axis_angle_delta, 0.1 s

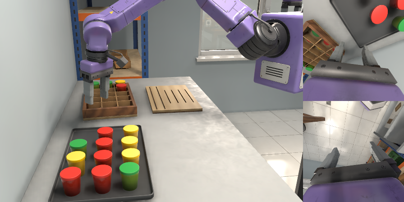R 383 -398 301, 0 0 -100, 0 100 0, 94. L 293 706 125, 10 4 -99, -39 92 0, 56. Base. Camera -525 1014 425, 79 -50 -35, -53 -85 -1

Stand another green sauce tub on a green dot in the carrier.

right position: 0.0 0.0 0.0; rotation: -0.82 -0.37 0.44 0.1
left position: -5.9 4.9 -0.5; rotation: 0.21 -0.98 0.00 1.3
base: 0.0 0.0 0.0
